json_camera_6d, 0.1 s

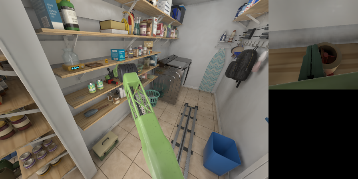R -394 -164 1208, -75 9 66, 52 -54 66, 0. Base. Camera 782, 0 -88 -48
{"arm": {"position": [-0.394, -0.164, 1.208], "rotation": [-0.417, -0.836, -0.357, 0.518, -0.541, 0.662], "gripper": 0.000}, "base": [0.000, 0.000, 0.000]}

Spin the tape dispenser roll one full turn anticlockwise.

{"arm": {"position": [-0.384, -0.157, 1.207], "rotation": [-0.424, -0.836, -0.349, 0.515, -0.539, 0.666], "gripper": 0.000}, "base": [0.000, 0.000, 0.000]}
